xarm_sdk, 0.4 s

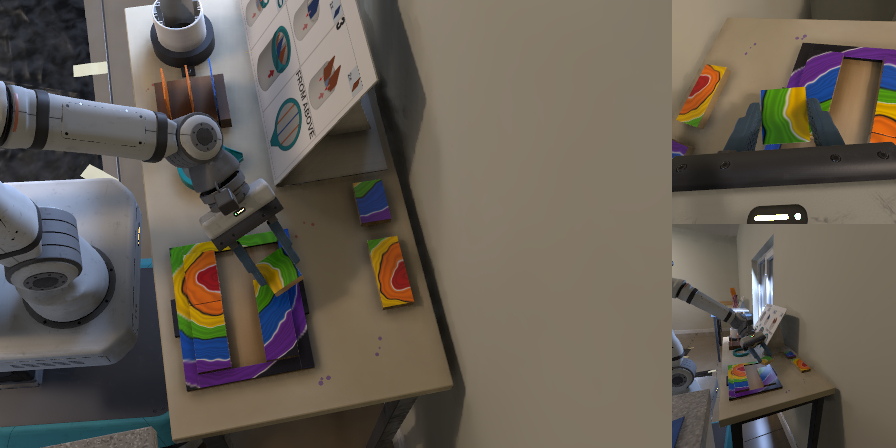R 434 -90 71, 48 -62 -62, -86 -48 -18, 48. Camera 446 -528 1138, 7 42 -90, 100 -8 4
arm.set_servo_cartesian([433.7, -89.9, 71.0, -163.8, -49.9, -73.0])
arm.set_gripper_position(372)

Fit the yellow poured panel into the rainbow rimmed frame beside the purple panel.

arm.set_servo_cartesian([413.8, -54.3, 57.0, -179.1, -41.6, -82.3])
arm.set_gripper_position(294)
